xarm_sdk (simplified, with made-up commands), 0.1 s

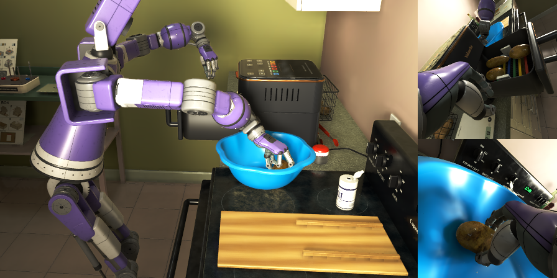R 630 -200 32, 16 -15 -98, 70 -68 21, 48, tips 15 14 125, 24 76 126, 6 78 126, -10 41 58. L 481 422 206, 10 -7 -99, -29 95 -9, 17, tips 15 -31 124, 24 -63 125, 7 -63 125, -10 -40 66. Base. Camera 207 -1348 693, 14 90 -41, 99 -15 0
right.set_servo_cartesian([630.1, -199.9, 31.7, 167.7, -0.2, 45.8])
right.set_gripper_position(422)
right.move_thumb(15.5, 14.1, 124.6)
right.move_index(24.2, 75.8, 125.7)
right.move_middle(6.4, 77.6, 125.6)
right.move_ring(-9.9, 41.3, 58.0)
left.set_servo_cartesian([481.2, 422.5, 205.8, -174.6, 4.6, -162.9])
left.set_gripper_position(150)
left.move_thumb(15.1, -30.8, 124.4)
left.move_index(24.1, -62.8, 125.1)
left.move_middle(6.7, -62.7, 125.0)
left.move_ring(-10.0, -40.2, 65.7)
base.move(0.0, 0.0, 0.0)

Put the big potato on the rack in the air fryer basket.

right.set_servo_cartesian([629.0, -199.1, 39.7, 167.7, -0.2, 45.8])
right.set_gripper_position(290)
right.move_thumb(16.1, 29.6, 122.6)
right.move_index(22.7, 68.5, 124.8)
right.move_middle(6.3, 68.1, 123.7)
right.move_ring(-9.9, 42.3, 56.0)
left.set_servo_cartesian([481.0, 422.7, 205.7, -174.6, 4.6, -162.9])
left.move_thumb(14.4, -30.4, 124.5)
left.move_middle(6.8, -63.3, 125.1)
left.move_ring(-10.0, -40.8, 65.1)
base.move(0.1, -0.1, 0.0)
